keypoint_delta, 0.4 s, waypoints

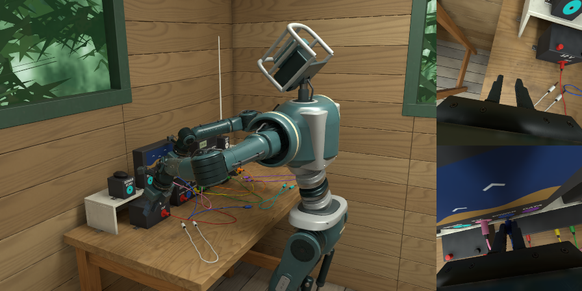R -233 574 1685, -42 87 26, 54 1 84, 12. L -261 580 1297, -42 87 27, 54 0 84, 27. Base. Camera 1559, -1 26 97, 100 3 0

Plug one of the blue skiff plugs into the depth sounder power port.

R482499514507500510493500489 L501500500497500500498500500 B500500500
